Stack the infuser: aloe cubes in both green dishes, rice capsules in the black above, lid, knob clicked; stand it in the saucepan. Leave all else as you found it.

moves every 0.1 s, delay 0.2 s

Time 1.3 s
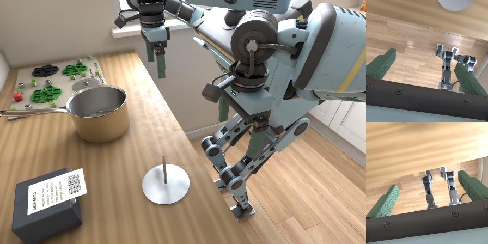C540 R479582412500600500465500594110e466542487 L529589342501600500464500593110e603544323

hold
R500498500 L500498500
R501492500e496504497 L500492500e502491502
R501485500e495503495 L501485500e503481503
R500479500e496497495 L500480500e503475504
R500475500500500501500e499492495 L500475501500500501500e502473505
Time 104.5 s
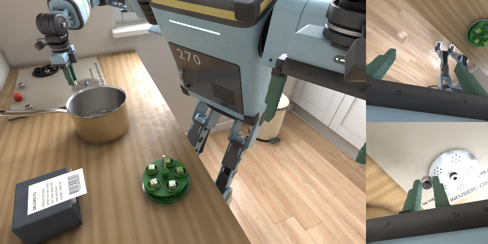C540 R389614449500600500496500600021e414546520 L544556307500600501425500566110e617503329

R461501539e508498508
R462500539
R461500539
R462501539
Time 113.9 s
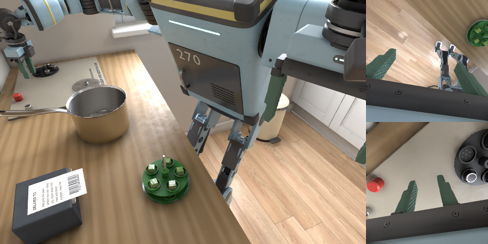C540 R340614461494600500497500600038e405553508 L544556307500600501425500566110e617503329

R520500448500500498500
R521501449500500498500
R519500451499500498500
R517501457
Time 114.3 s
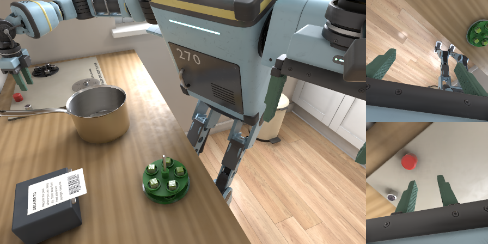C540 R349615439497600500496500600038e400556497 L544556307501600501425500566110e617503329

R512501469500500499500
R508500481500500499500
R504500491
hold
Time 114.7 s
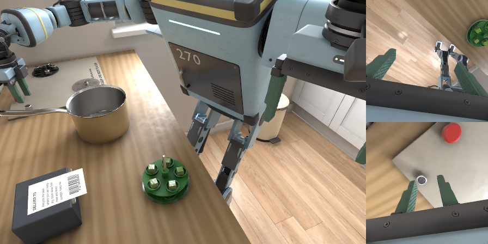C540 R356615420499600500496500600038e396559486 L544556306500600501425500566110e617503329

hold
hold
R500504501500500500497
R500508501500500500496
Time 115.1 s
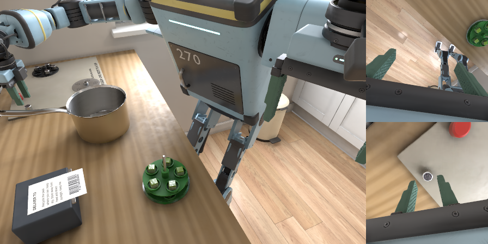C540 R357615418500600500496500600038e396559484 L544556307500600501425500566110e617503329

R499513501
R499517500500500500497
R500515500
R500510500500500500497
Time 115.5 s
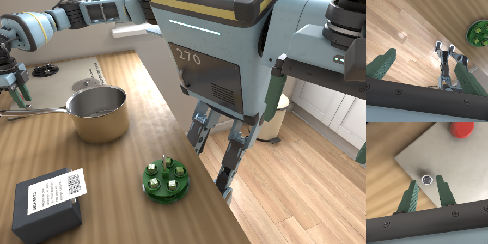C540 R357619418500600500496500600031e396560485 L544556307500600501425500566110e617503329

R500504500
R500501500500500500497
hold
R500500500500500500497
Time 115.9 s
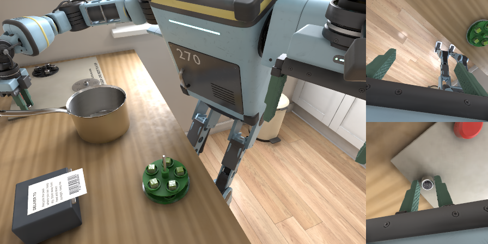C540 R357623418500600500496500600025e396562484 L544556307500600501425500566110e617503329

hold
R500500501500500500497
hold
hold
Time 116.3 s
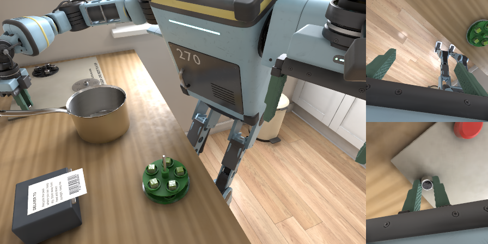C540 R357623418500600500496500600021e396562484 L544556307500600501425500566110e617503329

R500495500
R499488501
R496481509500500500496
R493478519500500500509
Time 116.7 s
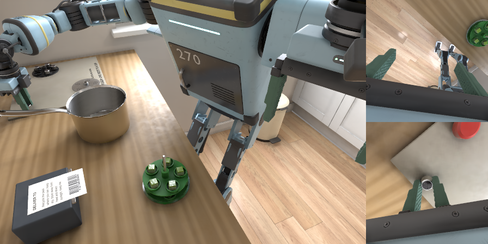C540 R357621418500600500496500600021e396561484 L544556307500600501425500566110e617503329

R488485532
R484495542
R482501546
R481501547
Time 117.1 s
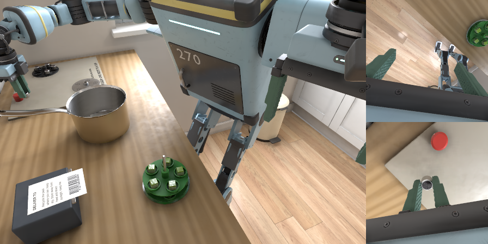C540 R353614429500600500496500600021e397558490 L544556306500600501425500566110e617503329

R482500547
R482501547
R482501547
R482500546
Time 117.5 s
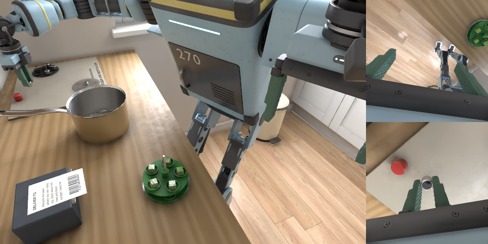C540 R346614447500600500496500600021e401555501 L544556307500600501425500566110e617503329

R482500546
R482501546
R484501543
R486501536
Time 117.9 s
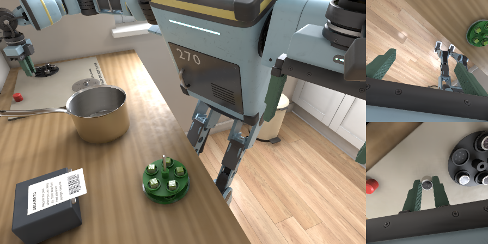C540 R337615470500600500496500600021e404553507 L544556307500600501425500566110e617503329

R490500525
R494500515
R497500507
hold
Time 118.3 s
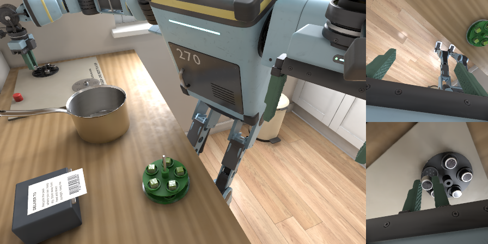C540 R332615484500600500496500600021e405553508 L544556307500600501425500566110e617503329

hold
R500503500
R500507500
R501513500
R501516500
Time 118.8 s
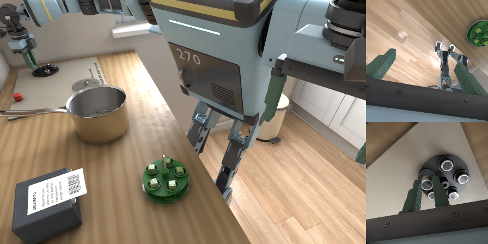C540 R331615486500600500496500600021e405553508 L544556307500600501425500566110e617503329

R500514500
R500509500500500500510
R500504500500500500509
hold
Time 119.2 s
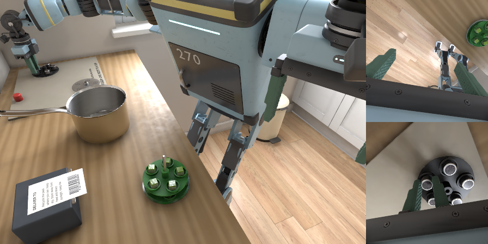C540 R332621485500600500496500600021e405555507 L544556307500600501425500566110e617503329

hold
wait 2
R500493500
R501486502
R507482511
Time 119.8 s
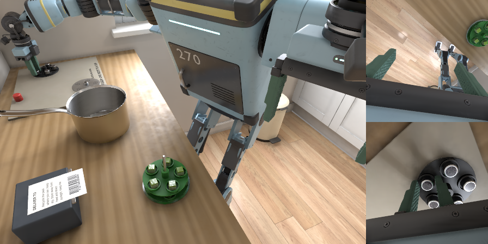C540 R332622486500600500496500600030e405555507 L544556307500600501425500566110e617503329

R512483520500500500504
R512490520
R508497515
R504500507
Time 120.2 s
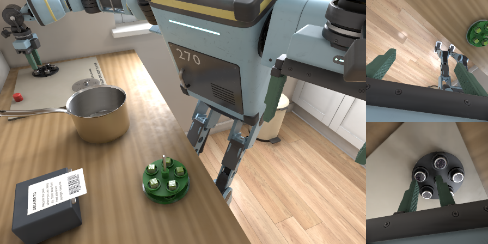C540 R334615490500600500496500600034e408551512 L544556306500600501425500566110e617503329

R501501502
hold
hold
R500503500500500500491
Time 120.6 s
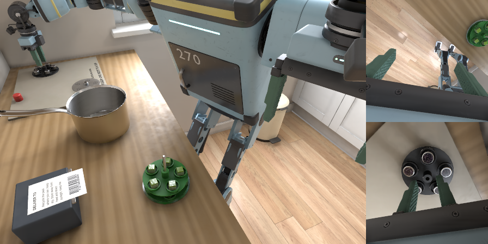C540 R337615494500600500496500600034e410549515 L544556306500600501425500566110e617503329

R500507500
R500513500
R500516500
R500513500
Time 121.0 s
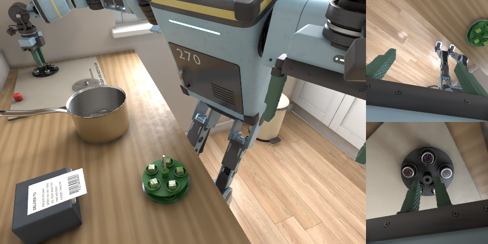C540 R337616494500600500496500600025e410549515 L544556307500600501425500566110e617503329

R500509501
hold
R500501500
R500500499500500500489
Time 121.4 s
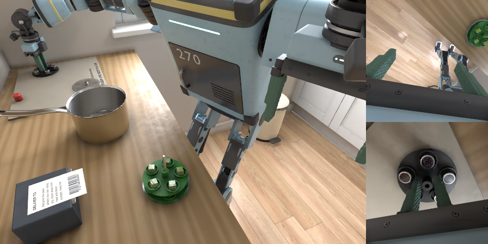C540 R337622494500600500496500600025e409551514 L544556307500600501425500566110e617503329

hold
hold
R500500500
hold
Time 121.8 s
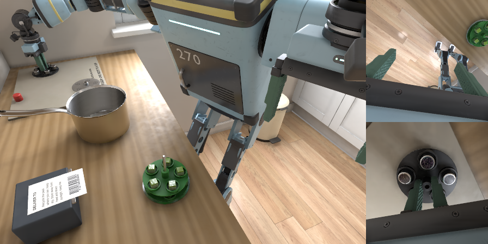C540 R337622494500600500496500600017e409551514 L544556307500600501425500566110e617503329

hold
R500495500
R500488499
R503477497500499500500
R507471493500498500500
R519478480500495500500
R531490467500493500500e511494513 Le500500500
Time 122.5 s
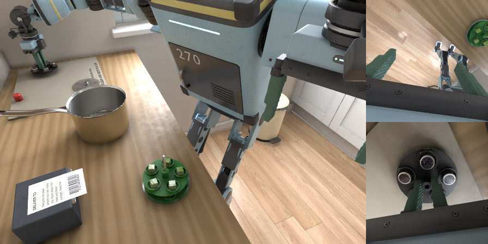C540 R337617493500600500495500600017e410549515 L544556307500600501425500566110e617503329

R537497461500492499500
R538499459500492499500
R539500460500492499500
R538500460500492500500
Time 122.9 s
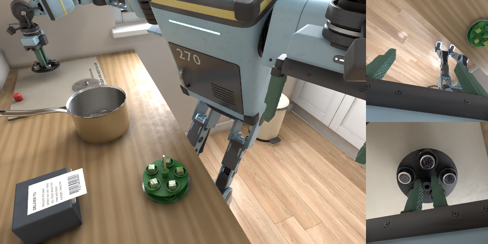C540 R349611481500600500486500599017e414546520 L544556307500600501425500566110e617503329

R538500460500492500500
R538499460499492499500
R537493461499493499500
R536485462500492499500
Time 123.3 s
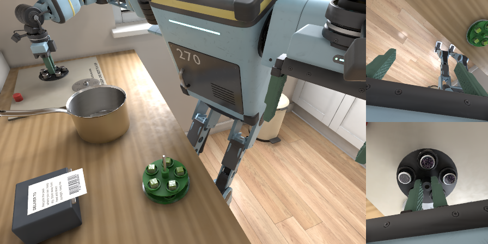C540 R366611463499600501474499597017e415545521 L544556307500600501425500566110e617503329

R532474465500492500500
R529468468499492500500
R530468468499492499500
R532471466500492499500
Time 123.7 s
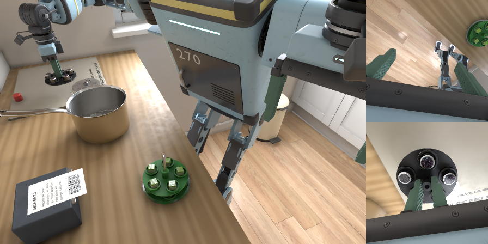C540 R381604447500600500462499593017e412547517 L544556307500600501425500566110e617503329

R534478464500492500500
R535485462500492500500e480507466
R537492461500493499500e480507460
R537496460500493500500e481508455
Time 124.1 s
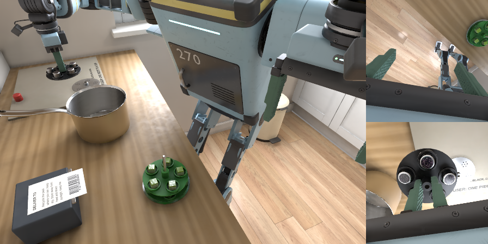C540 R395592432500600500451500587017e405550507 L544556307500600501425500566110e617503329

R538499460500492500500e483509449
R538498460500492499500e486507446
R538498460500492499500e489505444
R538498460499492500500e493496445
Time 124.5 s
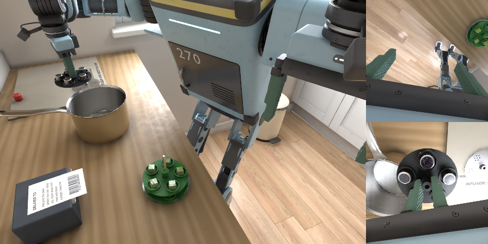C540 R411590414500600500441500581017e396554487 L544556307500600501425500566110e617502329

R538501460499492500500e497493445
R538502460500492500500e501488445
R538501461500492499500e506490445
R538498460499492500500e511494444
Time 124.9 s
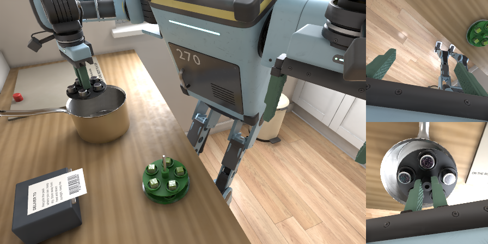C540 R428589396500600500432500573017e393553462 L544555307500600500425500566110e617503329

R538497460500492500500e515494444
R538494460500492500500e518484448
R537492461499492499500e522482452
R537491461499492499500e525487454
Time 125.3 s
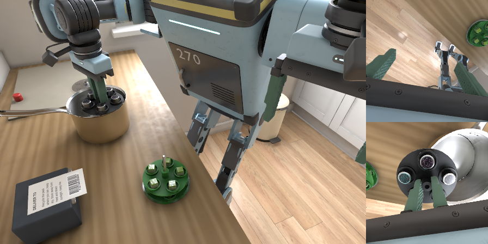C540 R445589379500600501424499564017e397549437 L544556307501600501425500566110e617502329

R537496462500493500500
R535503463500493500500
R528512471499493500500
R519519481499494500500
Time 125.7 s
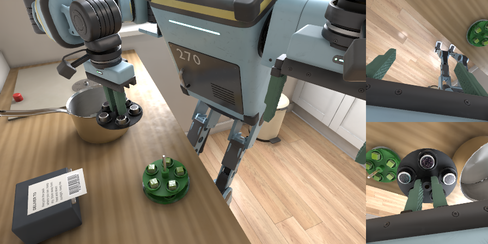C540 R461586361500600501417500555017e408543415 L544556307501600501425500566110e617503329

R510518489499496500500
R504513495
R501507499500499499500
R500502500
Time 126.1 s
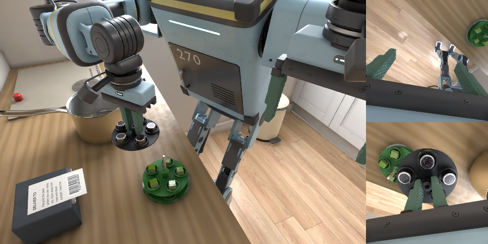C540 R470592352500600500412500548017e417547405 L544556306500600501425500566110e617503329

hold
hold
R502500498
R506500496
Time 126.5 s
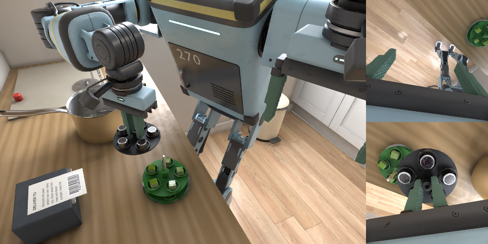C540 R471595351501600500412500547017e417548405 L544556307500600501425500566110e617503329

R512500492
R517501488
R522501484
R525501481
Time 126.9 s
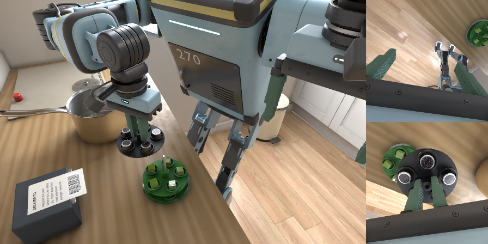C540 R475595349501600500412500547017e419548403 L544556307500600501425500566110e617503329

R524501483
R519501487
R513501491
R507501494
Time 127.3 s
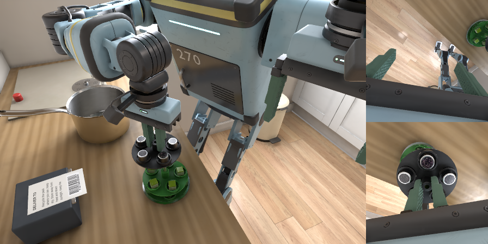C540 R485596341501600500412500547017e429548395 L544556306500600501425500566110e617503329

R503503497
R501505499
R500507500
R500508501
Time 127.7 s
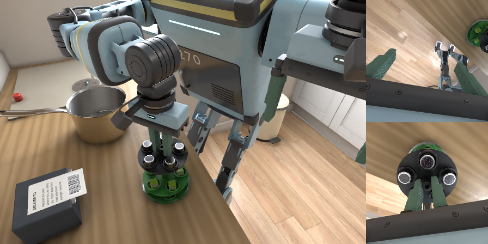C540 R488597339500600500412500547017e433548393 L544556307500600501425500566110e617503329

R500513501
R500518500
R500522500
R500522500
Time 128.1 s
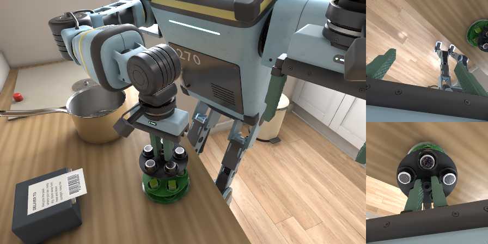C540 R488602339501600500412500547017e433550393 L544556307500600501425500566110e617503329

R500517500
R500511500500500500508
hold
R500501500
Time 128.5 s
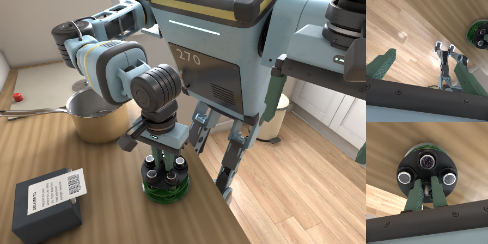C540 R488610339501600500412500547018e433555393 L544556307500600501425500566110e617503329

hold
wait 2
R500493500
R499485500
R498471501
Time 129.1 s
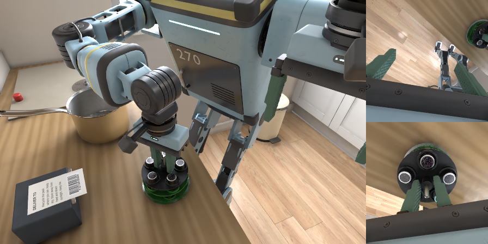C540 R488611339501600500412500547025e433556393 L544556307500600501425500566110e617503329

R495463505500500500511
R483472519
R470487533500501500500
R463496539500501500500
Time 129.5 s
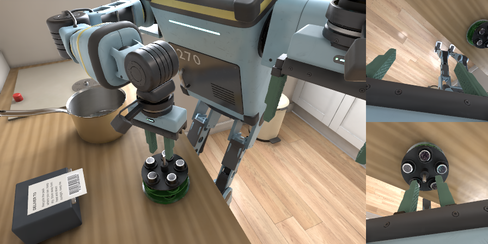C540 R486598341500600500412500547036e432550393 L544556306500600501425500566110e617503329

R461498540
R463494540
R464488539
R463489539501501500500
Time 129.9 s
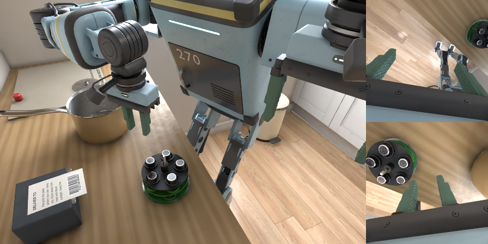C540 R470595358500600499412501548036e415549407 L544556307500600501425500566110e617503329

R462494540
R462498541e475498551
R463500541e479498554
R463500541500501500500
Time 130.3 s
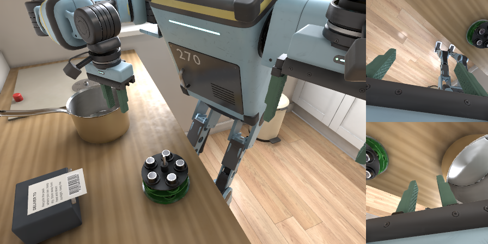C540 R454591376500600500412501548036e401548427 L544556307500600501425500566110e617503329

R464500542
R465501543
R466501544501501501500
R466500544
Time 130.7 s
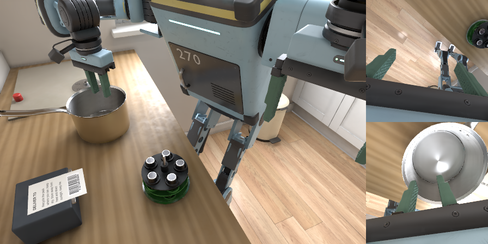C540 R438591394501600499413501549036e393548453 L544556307500600501425500566110e617503329

R467500544
R468500545
R469501546
R470505546501501500500
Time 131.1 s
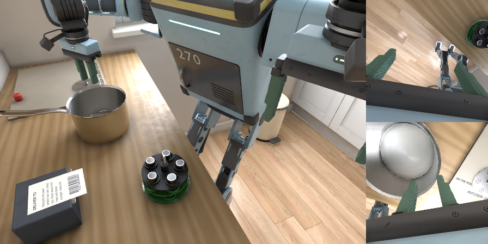C540 R423592414500600499413500550036e394549481 L544556307500600501425500566110e617503329

R472510546
R474517544
R475524542
R477531539500501500500e529497536
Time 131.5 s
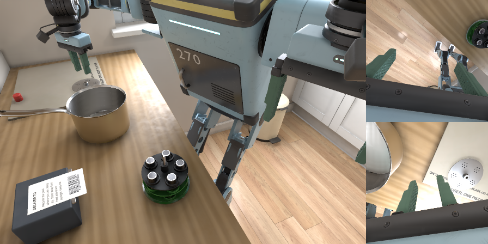C540 R410595434500600500414500550036e405548508 L544556307500600501425500566110e617503329

R479534537e527498528
R480531534e523497522
R482526532e520496518
R486516525
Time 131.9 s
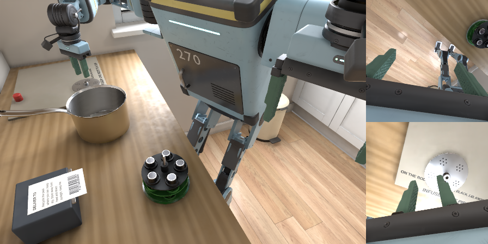C540 R401609451501600500414501551036e418547524 L544556307500600501425500566110e617503329

R491507516
R495502507
hold
R500500500
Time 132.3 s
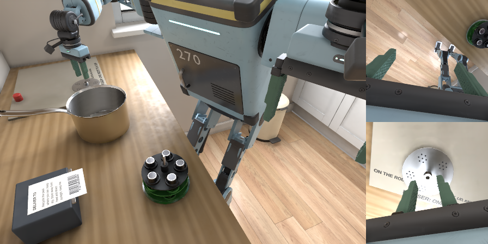C540 R395615461500600500414500551036e425545530 L544556307500600501425500566110e617503329

hold
R500500500500501500492
R500504500
R501508500
R501515500
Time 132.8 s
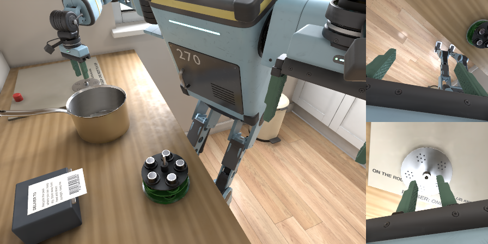C540 R395615461500600500414500552029e425545530 L544556307500600501425500566110e617503329

R501519501
R501517501
R501511501
R501505501
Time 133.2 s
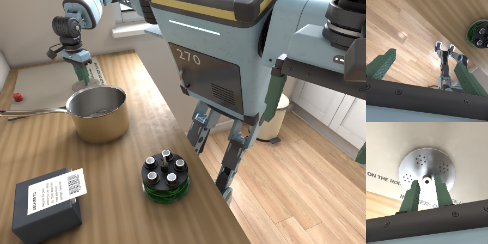C540 R395621461500600500415500552028e424545530 L544556307500600501425500566110e617503329

R500501500
hold
R500500500500500500485
R500500500
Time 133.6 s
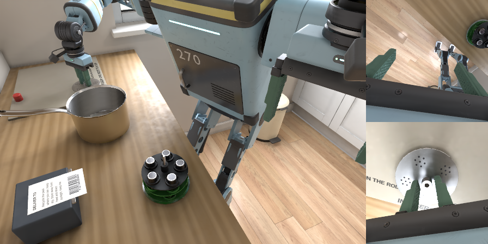C540 R396624461500600500415500552028e424545529 L544556307500600501425500566110e617503329

hold
hold
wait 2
R500495500
R500488500
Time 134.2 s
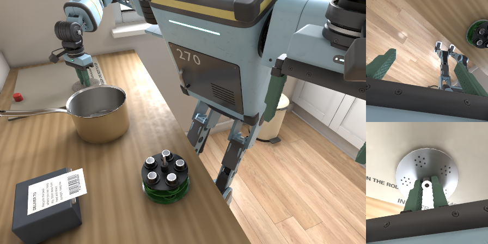C540 R396624461500600500415500552018e424545529 L544556307500600501425500566110e617503329

R500478499
R502469497
R505460492500499500500e501503500
R508455486500498500500
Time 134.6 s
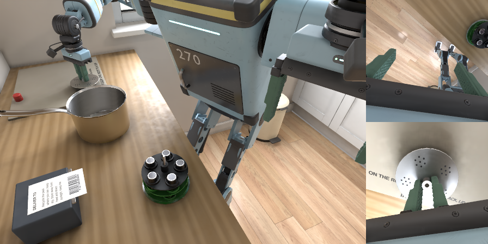C540 R396617461500600500415500552018e425545530 L544556307500600501425500566110e617503329

R513459476500498500500
R518466466501498500500
R521473460500498500500
R523479457
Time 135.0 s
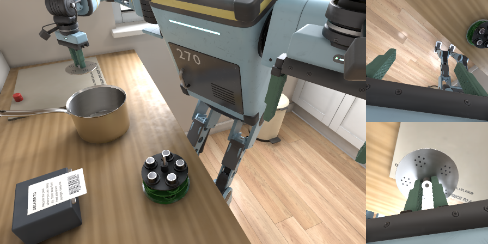C540 R401599453500600500413500550018e423545528 L544556307500600501425500566110e617503329

R525486456500498499500
R527492454
R528497454500498500500e469503446
R528499455e474501443
